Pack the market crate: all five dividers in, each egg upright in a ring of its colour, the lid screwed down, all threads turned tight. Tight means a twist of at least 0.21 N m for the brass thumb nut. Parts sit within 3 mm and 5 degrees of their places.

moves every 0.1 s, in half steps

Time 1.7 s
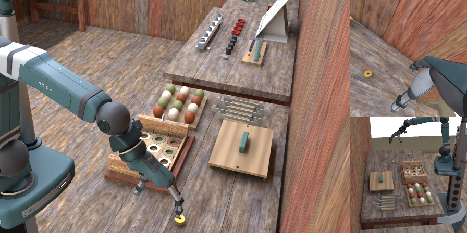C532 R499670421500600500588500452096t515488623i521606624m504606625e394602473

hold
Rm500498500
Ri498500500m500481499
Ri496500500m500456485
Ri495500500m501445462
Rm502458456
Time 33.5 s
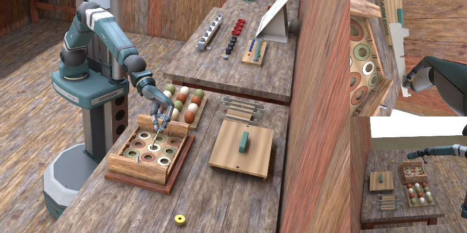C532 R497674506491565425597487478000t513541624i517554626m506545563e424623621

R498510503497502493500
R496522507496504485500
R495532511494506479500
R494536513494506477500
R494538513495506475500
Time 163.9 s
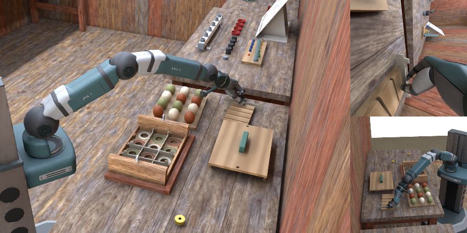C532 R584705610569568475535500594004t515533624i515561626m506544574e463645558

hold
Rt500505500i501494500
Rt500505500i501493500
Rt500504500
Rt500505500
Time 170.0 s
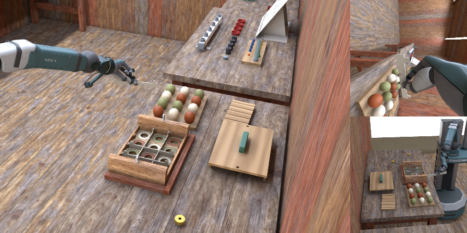C532 R467674584574567509502484599000t516539624i517553626m506544567e375616490

B453498531
B461499526
B469499520
R502502501 B478499514
R503500499 B487499509
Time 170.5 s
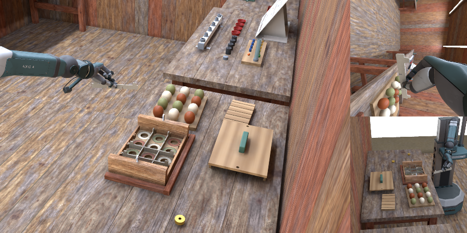C532 R451674577573567515494484599000t516539624i517553626m506544567e366616474

hold
hold
hold
hold
hold
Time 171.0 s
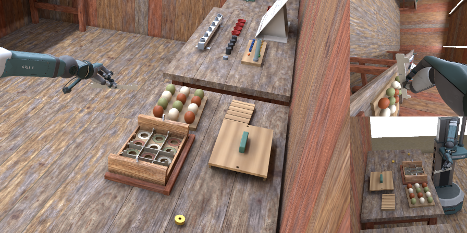C532 R451674577573567515494485599000t516539624i517553626m506544567e365616473

hold
hold
hold
R515500484500504500500 B500500500
R533502464498508499500
R554502444499510497500
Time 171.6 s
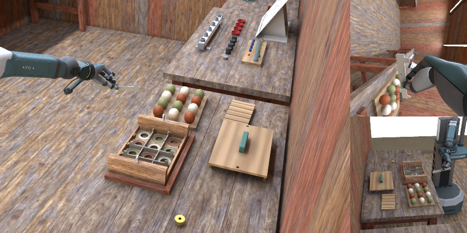C532 R454674573573567513497485599000t516539624i517553626m506544567e366616472

R567504432499514497500
R571504425499516497500
R572502423498516496500
R575502423498516496500
R575504423498516496500
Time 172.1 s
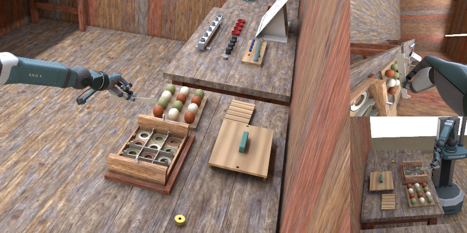C532 R472675554576565502509486599000t516539624i517553626m506544567e371616467

R575504423498516496500
R572506423498516496500
R568518427499514497500
R558534438498512499500
R540552457498508499500
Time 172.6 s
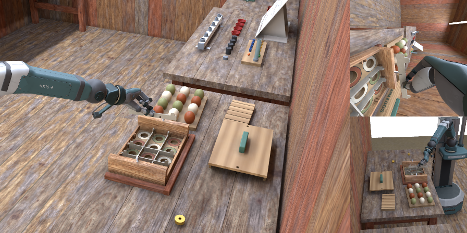C532 R490679535577563492522486597000t516539624i517553626m506544567e377618463

R524564475
R509556489
R502538497
R501518498500500500500
R500506500500500500500
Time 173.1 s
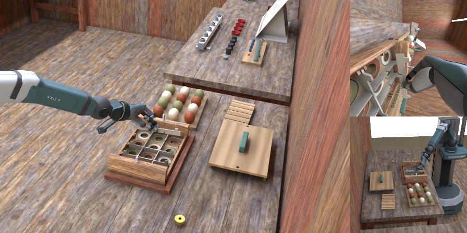C532 R493691532577563490523487596000t516539624i517553626m506544567e382621465

R500500500
hold
hold
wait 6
R500512500501500498500
R502522501
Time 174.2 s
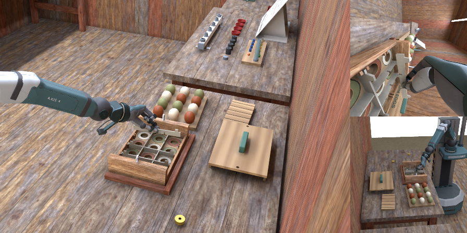C532 R493693532578562490523486596000t516539624i517553626m506544567e382621465

R502522501501500498500
R502514501
R500508500501500498500
hold
hold
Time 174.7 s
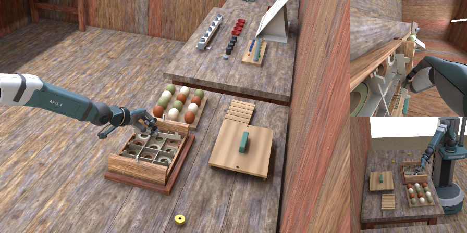C532 R494696532578562490523485596000t516539624i517553626m506544567e383623466

hold
R502502501
R502506501
R501510498
R500512500
R500512500
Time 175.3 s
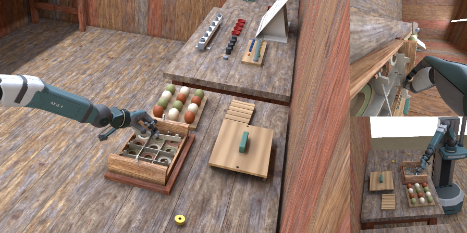C532 R494698532578562490523485596000t516539624i517553626m506544567e384623466

R500512500
R500510500
R500510500
R500510500
R500512500
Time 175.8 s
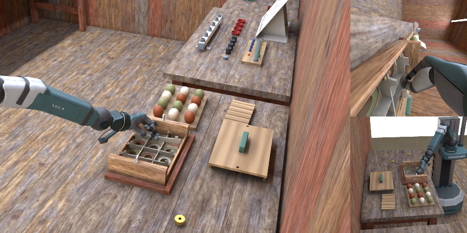C532 R494700532578561490523485596000t516539624i517553626m506544567e385624467

R500512500
R500514500
R500514500
R500512500
R500506500
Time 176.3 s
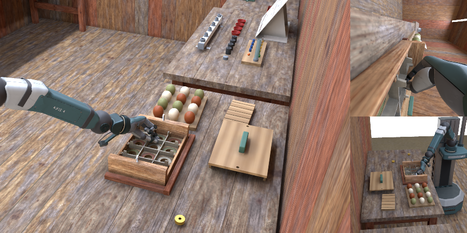C532 R494703532578561490523485596000t515539624i517553626m506544567e386626467

hold
Rt501506498i501494498
Rt501507498i501493498m500500499
Rt501508497i501492497m500500498
Rt501509497i501491497m500500497
Rt502510497i502490496m500501498
Rt502511497m500501498
hold
Rt501505498i501495498
Rt500500499i499500500m500499501
Rt500497500i499502500
Rt500496500i499504500
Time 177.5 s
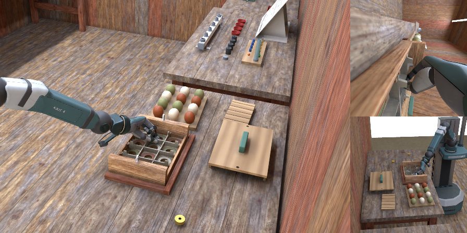C532 R494704532578562490523485596000t514538624i516554626m506544564e386626467

Rt500494500i499507499m500500502
R500500500t500494500i499507500m500499505
Rt500497500i499505500m500500504
Ri500502500m500500502
R500490500m500499504
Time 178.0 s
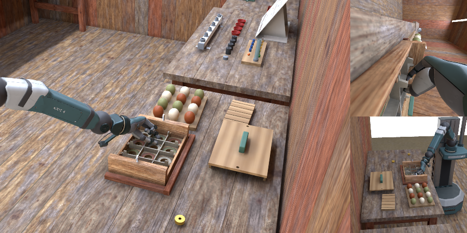C532 R494704532578562490523485596005t514532624i515561625m506544568e386626468

R500472500
R500448500m500499504
R500424500
R500410500m500501502
R500408500
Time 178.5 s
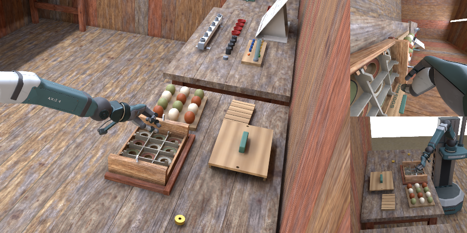C532 R494689532578561490523485596004t515533624i516561625m506543573e381621464

R500422500
R500444500
R500468500
hold
hold
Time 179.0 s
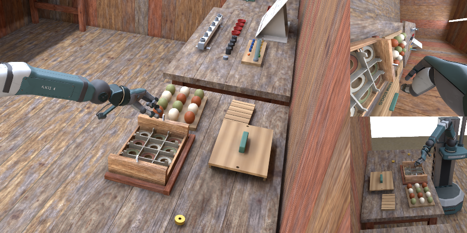C532 R494676532578562490523485596005t515533624i516561625m506543574e378618462

hold
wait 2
Rt500495502i499506502m500500505
Rt500482503i499520503m499502520
Rt500467501i502534501m497523542
Rt501462498i505536498m496556545
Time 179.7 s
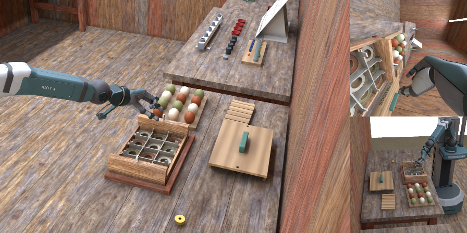C532 R494676532578562490523485596032t514516627i515581628m505546596e378618462

Rt501471496i506525496m499554529
Rm501539509
Rm501518500
hold
hold
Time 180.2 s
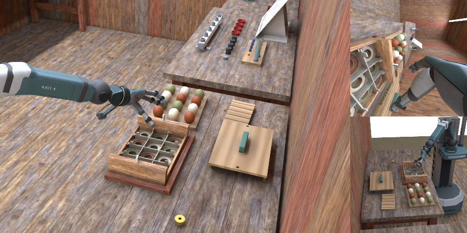C532 R494676532578562490523485596096t515488623i521605624m504605626e378618462

hold
R493498493503504507500t500511502i500495501m500494500
R486496486507508514500t500517502i500488501m500488500
R477494477513512520500t500516501i500488501
R472496474514516526500t500511500i500492499m500489500
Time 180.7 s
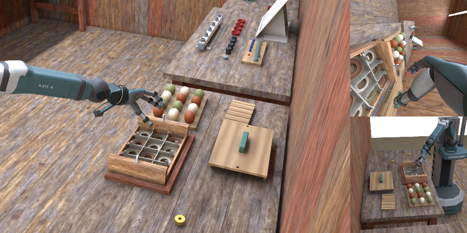C532 R491676530572569490530483594078t516502625i521594626m504596626e376616461

R469496470514518529500t500510500i500492499m500489500
R469496470514518529500t500506500i500490500m500488500
R469496470514520529500t500506500i500488500m500488500
R472496470514520529500i500495500m500495500
R472496470513522528500t500503500i500495500m500495500
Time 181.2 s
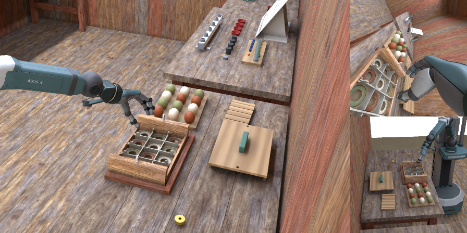C532 R482675522550586490550481584053t516512625i521580626m504580626e371612456

R469496470513522528500t500503500
R469496470512522525500t500503500
R472496470512524525500t500503500i500498500m500498500
R472498470512524525500i500499500m500499500
R472498470512524525500
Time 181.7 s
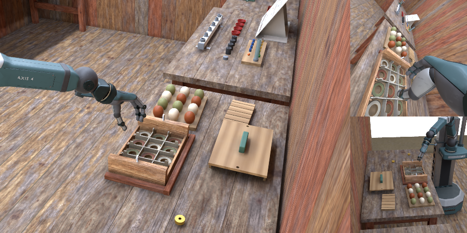C532 R473675514526596493571486569046t516516625i521577626m504577626e366609452

R472496470511526524500m500501500
R471498471509526525500
R473498472509524523500
R476500475508522520500
R482500481506518513500
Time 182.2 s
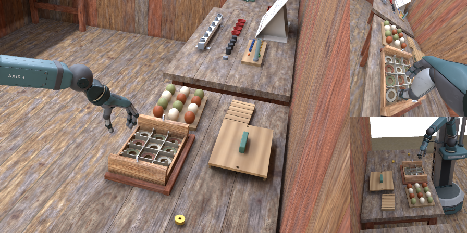C532 R465675507504600499586497550046t516516625i521577626m504578626e363607449

R489500488503510509500
hold
hold
R501500498500500500500
hold
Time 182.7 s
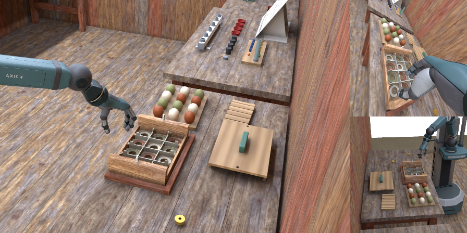C532 R463675505500600500589500546046t516516625i521577626m504578626e362607448

R500498500
B504500499
B510500498
B518500496
B525500495
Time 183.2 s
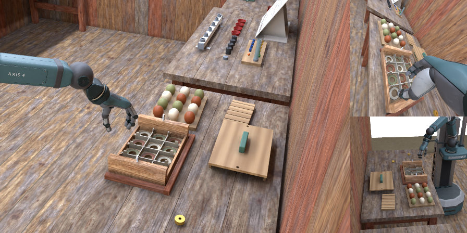C532 R464674508500600500589500546046t516516625i521577626m504578626e363607452

B532500493
B539500492
B545500490
B551499489
B556499488
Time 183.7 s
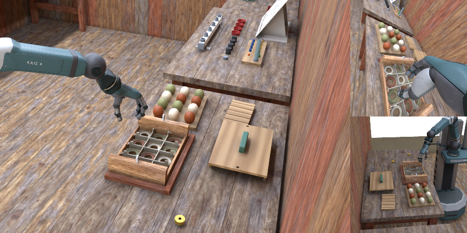C532 R472674525500600500590500543046t516516625i521577626m504578626e369607472

B561499489
B564499488
B568499486
B570499486
B573499486
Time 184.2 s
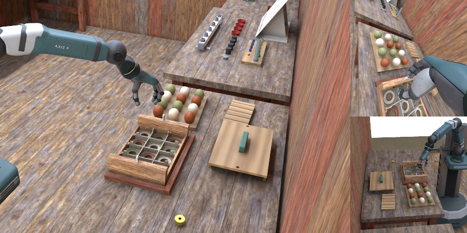C532 R485674552500600500592500538046t516516625i521577626m504578626e379607504

B574499485
B574499485
B572499485
B571499485
B570499485
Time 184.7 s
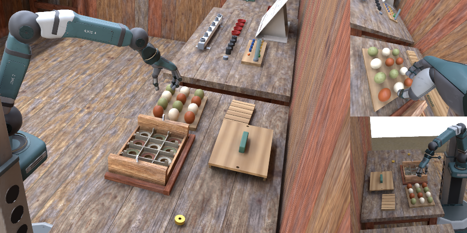C532 R501674581500600500594500533046t516516625i521577626m504578626e393607539

B567499486
B563499487
B559499488
B554499490
B549500491
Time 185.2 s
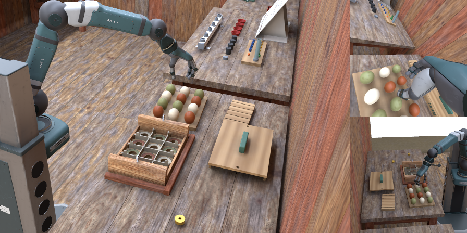C532 R517675605500600500596500528046t516516625i521577626m504578626e406607568

B544500492
R500500500 B537500491
B530500492
B523500495
B516500497
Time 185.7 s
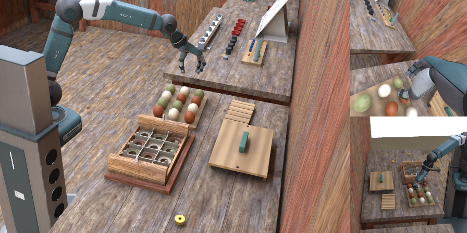C532 R526675618500600500597500526046t516516625i521577626m504578626e415607585

B508500498
B502500494
B500500481
R501500498 B500500463
B500500447
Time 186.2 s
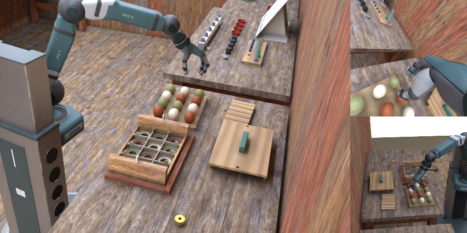C532 R529675612500600500598500520046t516516625i521577626m504578626e416607585

R501500498 B500500440
B500500442
B500500452
B500500468
R499500502
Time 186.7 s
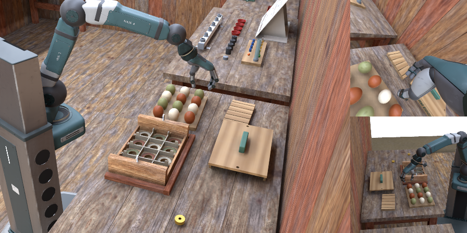C532 R536675584500600500600500502046t516516625i521577626m504578626e419607578

hold
R499500502
hold
hold
hold
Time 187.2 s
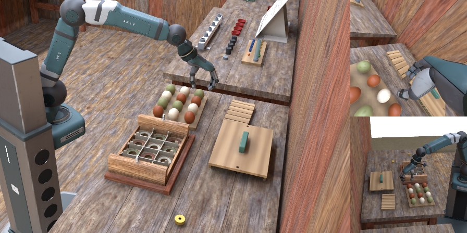C532 R535675584500600500600500502046t516516625i521577626m504578626e419607578

R500498500
R498488496498498499500
R491480492495494497500t500501500i500499500m500499500
R482484481488488492500t500506499i500496499m500498499
R473494472483484489500t500501500i500499500m500499500
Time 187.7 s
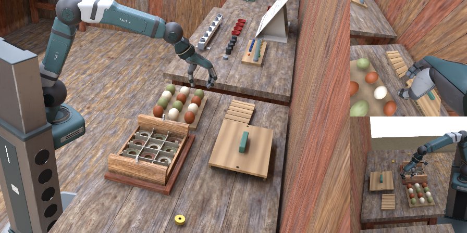C532 R533672581504600494600496508041t516519624i521575625m504576625e416606578

R467500466478480486500m500499500
R465504462476478486500
R468524465477482487500
R472546470479484488500
R483562479486490493500
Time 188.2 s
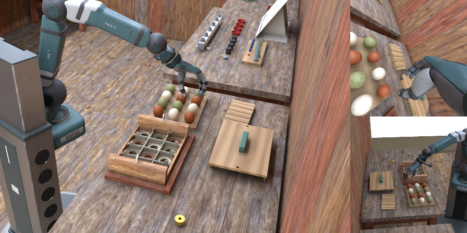C532 R525678572519595476596487526043t515518625i521576626m504576625e405603577

R491566489492494497500
R496558495
R499540497
R498520499
hold
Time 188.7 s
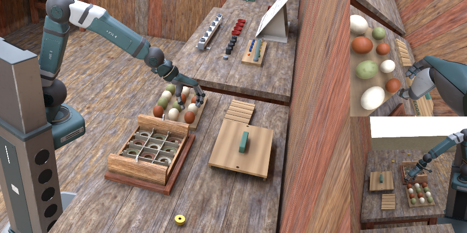C532 R525689571520595474595488528043t515518625i521576626m504576625e408604577

hold
hold
R502500501500500500500
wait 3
R501514498
R502528497
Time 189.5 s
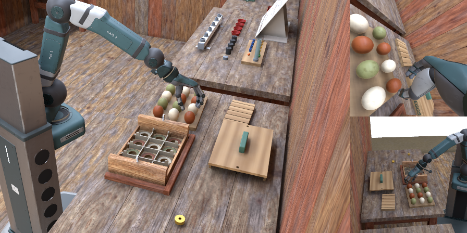C532 R525691571520595474595488528043t515518625i521576626m504576625e409604577

R501536498
R498536499
R498530499
R500520500
R500512500
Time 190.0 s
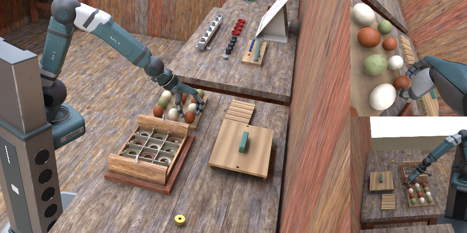C532 R525698570520595474595488528043t515518625i521576626m504576625e413605576

hold
hold
Rt500505500i500494500m500495500
hold
Rt500505500i500494500m500495500
Rt499500500i500499500m500495500
